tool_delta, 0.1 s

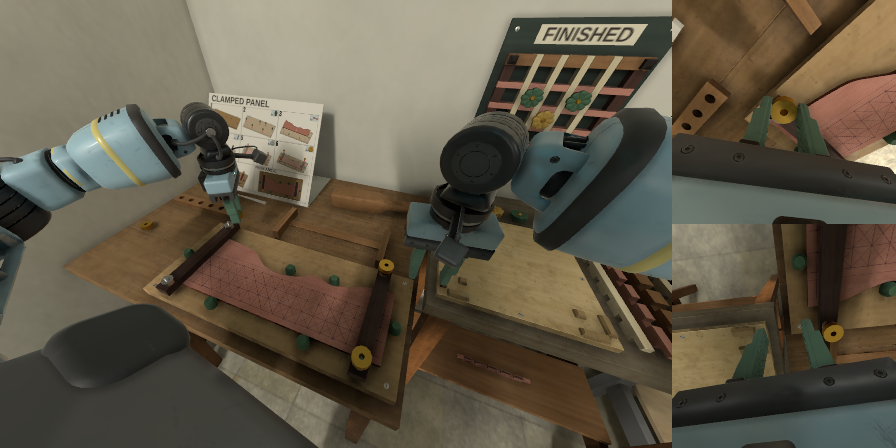R 155 308 227, -1 100 -1, -97 0 25, 40. L -246 346 434, -1 100 -1, 22 0 -98, 29. Base. Head 29 41. Camera 1230, 0 66 75, 100 0 0

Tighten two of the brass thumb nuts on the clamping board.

R479536513500499459500 L500500500500500500471 B500500500
